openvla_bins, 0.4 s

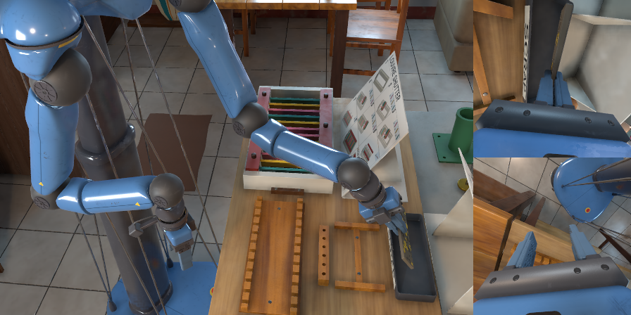R -138 238 1241, 6 75 66, -50 -55 67, 60. L 415 178 1288, 63 63 46, 77 -40 -50, 7. Base. Camera 1118, -6 -75 -66

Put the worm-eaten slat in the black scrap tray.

128 128 128 128 128 128 163 147 137 129 128 130 127 0 128 128 128
